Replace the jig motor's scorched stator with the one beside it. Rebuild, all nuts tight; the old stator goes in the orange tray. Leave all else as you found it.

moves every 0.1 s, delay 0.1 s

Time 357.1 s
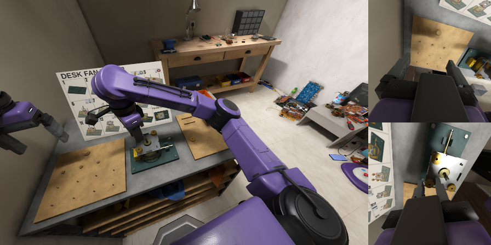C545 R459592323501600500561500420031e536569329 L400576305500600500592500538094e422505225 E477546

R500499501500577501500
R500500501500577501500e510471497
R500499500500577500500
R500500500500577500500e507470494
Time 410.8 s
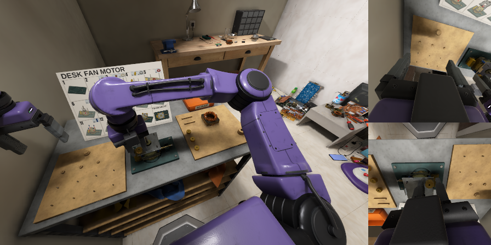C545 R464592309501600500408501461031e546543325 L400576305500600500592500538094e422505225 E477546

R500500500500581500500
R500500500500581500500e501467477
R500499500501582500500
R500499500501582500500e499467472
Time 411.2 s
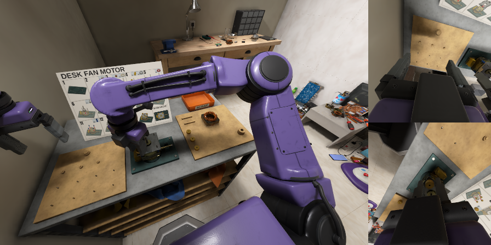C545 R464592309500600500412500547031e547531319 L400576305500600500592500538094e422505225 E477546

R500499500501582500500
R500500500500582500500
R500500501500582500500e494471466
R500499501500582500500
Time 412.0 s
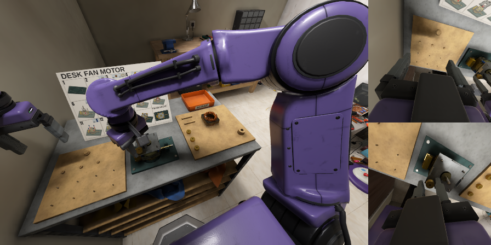C545 R464592309501600500556500583031e543512297 L400576305500600500592500538094e422505225 E477546

R500499501501582501500e489488468
R500500501500578501500e494494481
R500500501500557501500
hold
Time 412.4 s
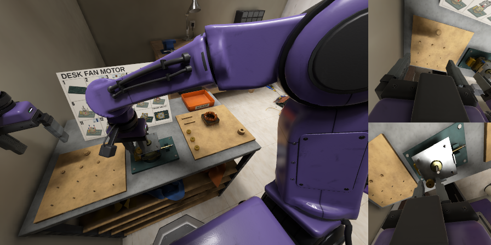C545 R464592309500600500600500509031e539508286 L400576305500600500592500539094e423505226 E477546

hold
R500499499500504500500
hold
hold
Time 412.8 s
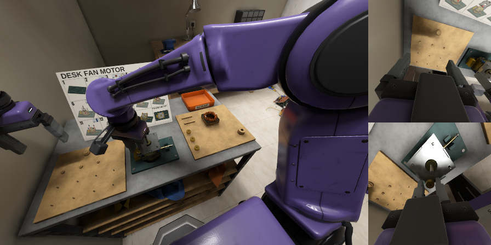C545 R464592309500600500598500480031e539508284 L400576305500600500592500538094e423505225 E477546

R500500500
R500500500500500500470
hold
hold
hold
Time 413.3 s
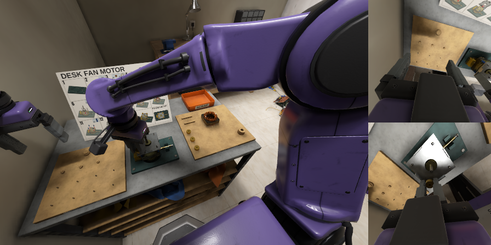C545 R464592309500600500598500480021e539508284 L400576305500600500592500538094e422505225 E477546

R500500500500496500500
R500500500500477500500e506504516
R500500500500454500500
R500500500500435500500
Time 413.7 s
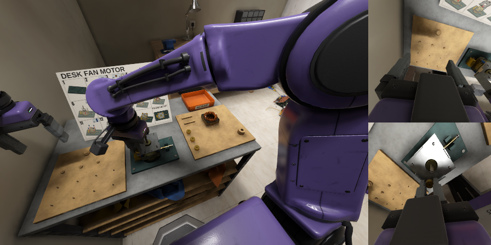C545 R464592309500600500599500486020e539508285 L400576305500600500592500538094e422505225 E477546

R500500500499427500500e514518541
R500500500499424500500
R500500500499423500500e512525542
R500500500500422500500
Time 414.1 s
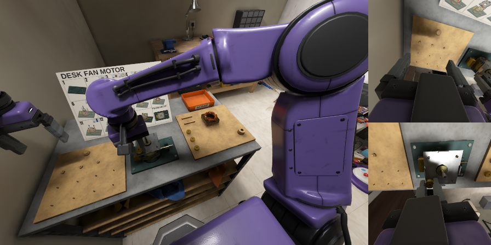C545 R464592309500600500583500556020e543512297 L400576305500600500592500538094e422505225 E477546

R500500500500422500500e508528539
R500500500499423500500
R500500500499423500500e505532534
R500500500499423500500
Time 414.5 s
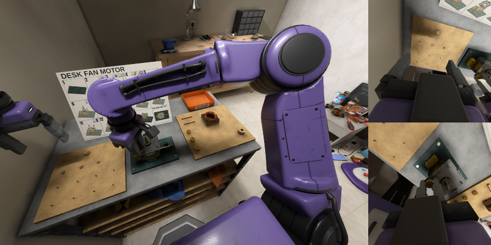C545 R464592309500600500523499597020e546520309 L400576305500600500592500538094e422505225 E477546

R500500500499422500500e502534529
R500500500499422500500
R500500500499422500500e499535525
R500500500499423500500
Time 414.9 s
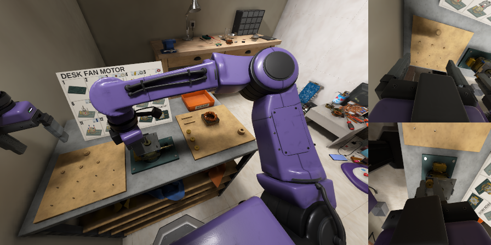C545 R464592309500600500443500582020e547530318 L400576305500600500592500539094e422505225 E477546

R500500500500423500500e496536520
R500500500500423500500
R500500500500422500500e494537516
R499500500499422500500
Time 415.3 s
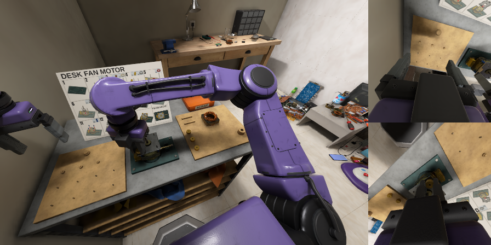C545 R464592309500600500400500501020e546541324 L400576305500600500592500538094e422505225 E477546

R499500500499422500500e493539513
R499500500499423500500
R500500500500423500500e491539509
R500500500500423500500
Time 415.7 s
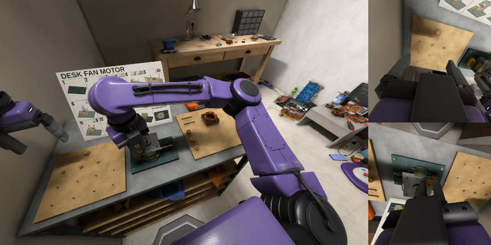C545 R464592309501600500433500425020e544552328 L400576305500600500592500539094e422505225 E477546

R500500500499422500500
R500500500499422500500
R500500500499422500500e492521501
R500500500499422500500
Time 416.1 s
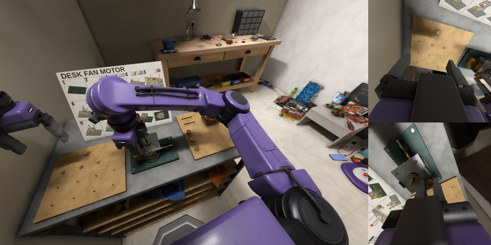C545 R464592309501600501501501400020e541563330 L400576305500600500592500538094e422505225 E477546

R500500500499423500500
R500500500499423500500
R500500500499426500500
R499500500500446500500
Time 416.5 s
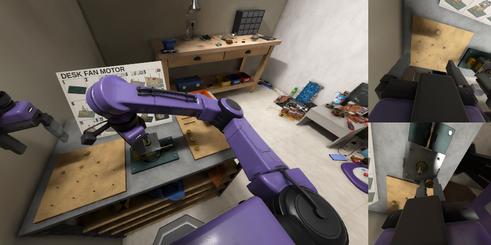C545 R464592309500600500582500443020e539570330 L400576305500600500592500539094e423505225 E477546

R499500500500468500500
hold
hold
hold
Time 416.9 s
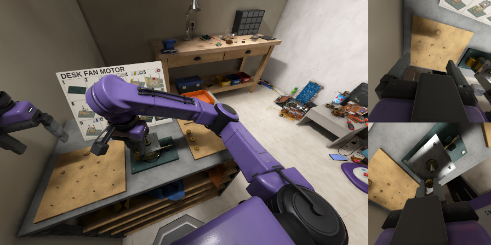C545 R464592309500600500599500486020e536574330 L400576305500600500592500538094e422505225 E477546

R500500500
R500500500500501500511
R500500500500506500500
R500500500500515500500
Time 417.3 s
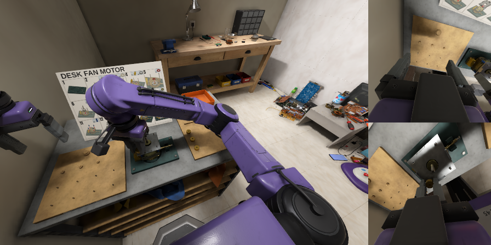C545 R464592309500600500599500487026e536574330 L400576305500600500592500538094e422505225 E477546

R500500500500535500500
R500500500500555500500
R500500500500571500500e512475502
R500500500500578500500
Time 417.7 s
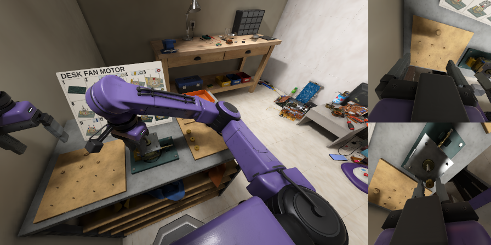C545 R464592309500600500594500467031e538571330 L400576305500600500592500538094e422505225 E477546

R500500500500581500500
R500499500500581501500e512464497
R500499500500582501500
R500499500500582501500e511466494
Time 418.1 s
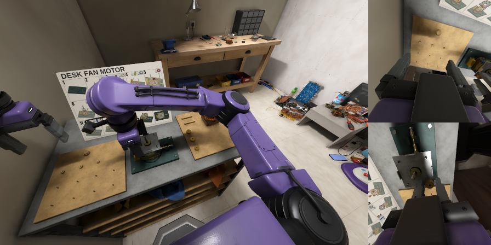C545 R464592309501600500528500404031e542560330 L400576305500600500592500538094e422505225 E477546

R500499500500582500500
R500500500500581500500
R500500501500582500500e508463487
R500499501501582500500
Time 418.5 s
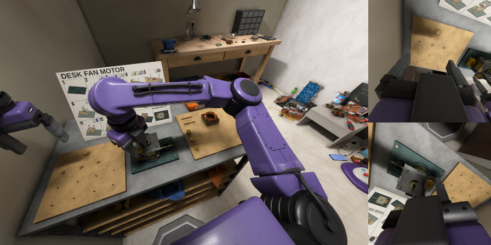C545 R464592309500600500452500412031e545549327 L400576305500600500592500538094e422505225 E477546

R501499500500582500500e506464483
R500499500501582500500
R500500500500582500500e503466479
R500500500500582500500
